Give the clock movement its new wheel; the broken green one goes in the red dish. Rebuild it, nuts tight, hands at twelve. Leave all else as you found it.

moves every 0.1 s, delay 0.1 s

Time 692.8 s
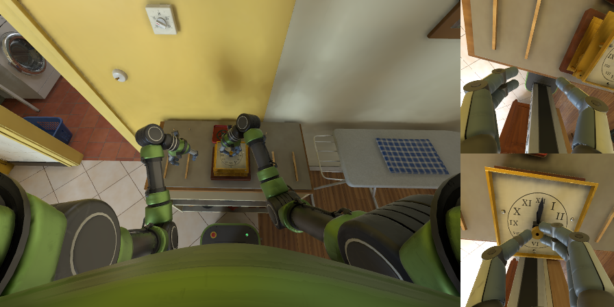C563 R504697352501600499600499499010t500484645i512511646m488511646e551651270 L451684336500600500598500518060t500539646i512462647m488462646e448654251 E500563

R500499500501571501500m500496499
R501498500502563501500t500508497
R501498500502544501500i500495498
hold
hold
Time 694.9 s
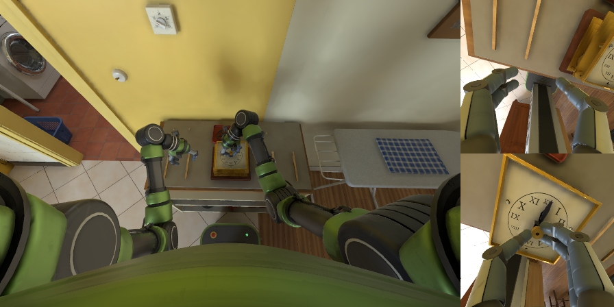C563 R504696352500600500582500557013t500483645i512513647m488513646e547647280 L451684336500600500598500518060t500539646i512462647m488462646e448654251 E500563

R500499499500516500500t500510496i500491496m500493497
R500499499500544500500t500509497i500492497
R501499499500563500500t500508497i500492497m500493498
R501499499500572500500t500508497
R501499499501575501500t500510496i500491496m500493497
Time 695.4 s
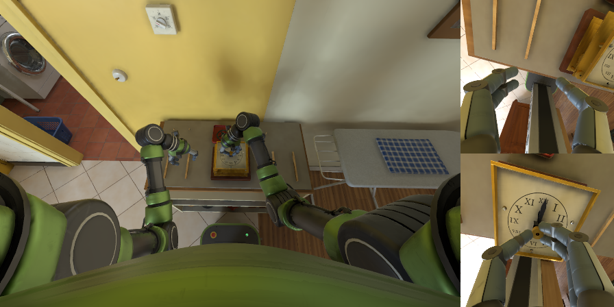C563 R504697352501600499600499509009t500485644i512511646m488510646e550650273 L451684336500600500598500518060t500539646i512462647m488462646e448654251 E500563

R501499500501575501500t500512495i500490496m500493497
R501499500501571501500t500513495m500492497
R501498500502563501500
R500498500502544501500
hold
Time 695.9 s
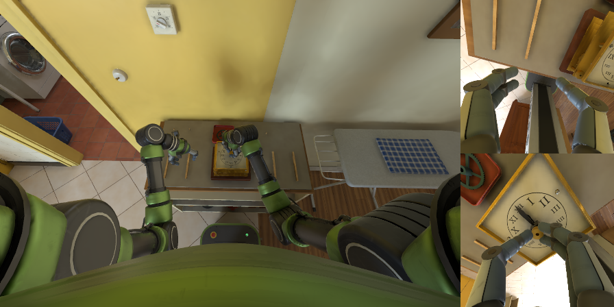C563 R504697353500600499569499427008t500485644i512510646m488510646e552653262 L451684336500600500598500518060t500539646i512462647m488462646e448654251 E500563

hold
hold
hold
hold
R501499499500499500500t500509496i500492497m500493497
R501499499500493500500t500503499i500497499m500498499
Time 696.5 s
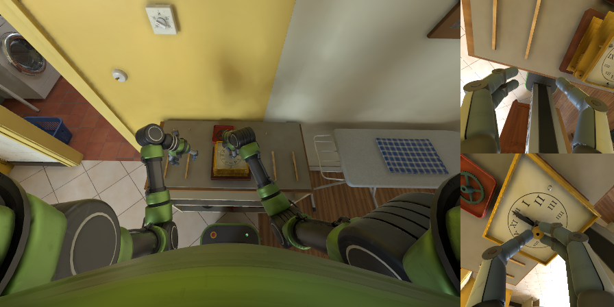C563 R504696353500600500562500422008t500485644i512510646m488511646e552653262 L451684336500600500598500518060t500539646i512462647m488462646e448654252 E500563

R501499499500474500500t500499500i500501500m500501500
R501499498500453500500t500498500i500502500m500502500
R501499498500436500500t500497500i500503500m500504500
R500499499500428501500t500497500i500504500m500504500
R500499499500425501500
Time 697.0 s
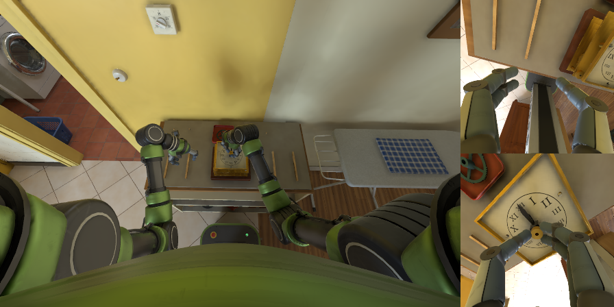C563 R504697352501600499588499452014t500481645i512513647m488513646e552652265 L451684336500600500598500518060t500539646i512462647m488462646e448654252 E500563

R499499499500425502500t500499501i500497500m500497501
R499498499500429502500t500501500i500497499m500499500
R499498499500437502500t500506498i500494498m500495498
R500498498500458501500t500505500i500497500m500497500
R500499498499482501500i500500501
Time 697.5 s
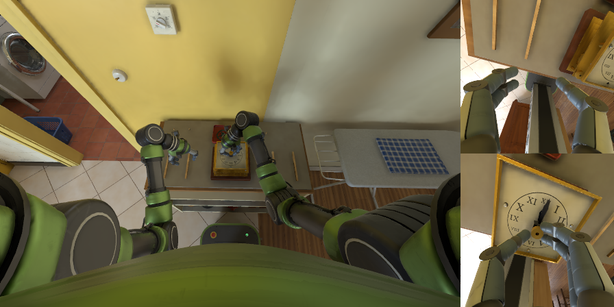C563 R504697352501600500589499546014t500482645i512513646m488513646e548648279 L451684336500600500598500518060t500539646i512462647m488462646e448654251 E500563

R500499498500516500500t500502500i500497499m500498500
R500499499500544500500t500507497i500492496m500494497
R501500499500564500500t500507496m500493496
R501499500500572500500t500508496i500492496m500493496
R500499500500575501500t500509496i500492497m500493497
